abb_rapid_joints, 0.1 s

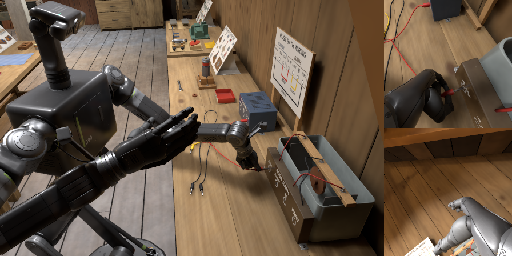R joints 51 83 -37 133 -34 -10 -160, 403 -179 522, 25 96 9, 86 -26 43, 96, tips 15 -12 123, 21 106 124, 4 106 125, -13 107 122, -28 104 102. L joints 41 14 -24 75 6 -98 140, 605 242 47, 57 -27 -78, 30 -81 50, 2, tips 17 -34 106, 19 -57 109, 7 -46 62, -10 -44 55, -22 -42 51. Torso joints 357. Base. Camera 596 -674 840, -23 80 -55, 97 26 -3
T_ROB_R: MoveAbsJ [51.0,83.2,-37.4,133.4,-33.9,-10.5,-160.1], vmax, fine, tool0;
T_ROB_R: g_MoveTo 96.0;
T_ROB_R: Set_thumb [15.0,-12.0,123.1];
T_ROB_R: Set_index [21.1,105.6,124.2];
T_ROB_R: Set_middle [4.0,106.3,125.3];
T_ROB_R: Set_ring [-12.5,106.7,121.6];
T_ROB_R: Set_little [-28.1,104.4,102.2];
T_ROB_L: MoveAbsJ [40.9,13.6,-23.6,75.2,5.9,-97.5,139.7], vmax, fine, tool0;
T_ROB_L: g_MoveTo 2.0;
T_ROB_L: Set_thumb [16.7,-34.3,105.9];
T_ROB_L: Set_index [18.5,-56.9,109.1];
T_ROB_L: Set_middle [6.7,-45.7,62.1];
T_ROB_L: Set_ring [-10.5,-43.7,55.0];
T_ROB_L: Set_little [-22.4,-42.5,50.8];
Set_torso [357.4];
Set_base [0.0,0.0,0.0];

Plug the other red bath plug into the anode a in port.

T_ROB_L: MoveAbsJ [41.7,13.4,-23.5,73.6,5.9,-96.7,139.3], vmax, fine, tool0;
T_ROB_L: g_MoveTo 0.0;
T_ROB_L: Set_thumb [18.6,-42.5,102.6];
T_ROB_L: Set_index [20.4,-46.5,103.2];
T_ROB_L: Set_middle [6.7,-45.8,62.1];
T_ROB_L: Set_ring [-10.7,-44.0,54.7];
T_ROB_L: Set_little [-22.0,-42.4,51.1];
Set_base [0.1,0.0,0.0];
